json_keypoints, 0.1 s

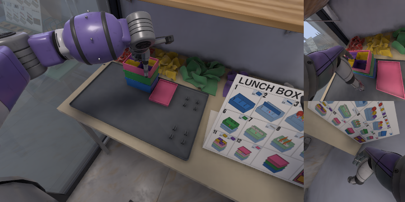R 261 -272 281, -79 -26 -55, 60 -48 -64, 46, tips 15 16 124, 21 78 125, 4 78 125, -12 79 122. L 542 250 179, 0 -2 -100, -79 -62 2, 65, tips 16 8 124, 16 -102 124, 6 -44 75, -10 -40 66. Base. Head 24 54. Camera 135 30 567, 54 24 -81, 41 -91 0
{"right": {"points": [355.8, -241.8, 347.8, 240.8, -256.6, 302.6, 280.7, -288.3, 260.1], "thumb": [15.1, 16.4, 123.8], "index": [21.0, 77.6, 125.4], "middle": [4.1, 77.7, 125.0], "ring": [-12.4, 78.6, 121.8]}, "left": {"points": [542.0, 252.8, 298.6, 508.3, 223.5, 179.3, 575.6, 276.2, 178.0], "thumb": [15.5, 7.8, 123.8], "index": [15.5, -101.8, 124.5], "middle": [6.1, -43.6, 74.5], "ring": [-9.9, -40.1, 65.7]}, "base": [0.0, 0.0, 0.000], "head": [0.419, 0.943]}

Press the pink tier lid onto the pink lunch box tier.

{"right": {"points": [355.8, -242.1, 347.7, 240.8, -256.9, 302.4, 280.6, -288.5, 260.1], "thumb": [15.0, 16.7, 124.3], "index": [20.9, 77.8, 125.4], "middle": [4.0, 77.6, 125.1], "ring": [-12.5, 78.7, 121.7]}, "left": {"points": [531.9, 250.0, 298.7, 502.6, 216.6, 179.3, 561.0, 279.3, 178.2], "thumb": [15.5, 7.6, 123.9], "index": [15.5, -101.6, 124.5], "middle": [5.9, -43.5, 74.8], "ring": [-9.9, -40.0, 65.8]}, "head": [0.419, 0.942]}
